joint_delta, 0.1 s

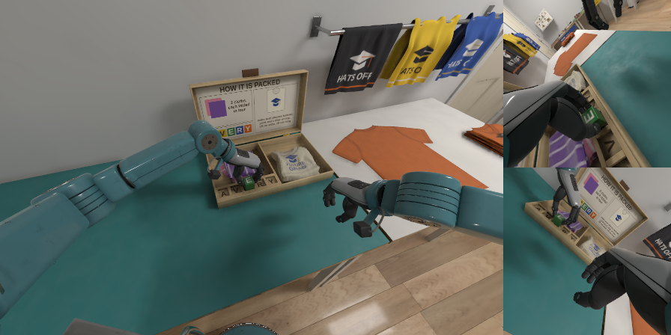R joints 81 56 -87 131 44 -65 58, 447 -154 898, 0 0 -100, 91 42 0, 31, tips 15 24 124, 21 70 125, 4 70 126. L joints 61 31 -58 89 68 -62 -16, 546 90 848, 0 0 -100, -48 88 0, 28, tips 16 -26 124, 21 -69 125, 4 -69 125. Torso joints 273. Base. Head 10 47. Camera 160 13 1328, 68 12 -73, 17 -99 0

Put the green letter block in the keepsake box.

Rt500500500i500500500m500499500 L501503499506498495504485t502488497i500507499m500503499 B500500500
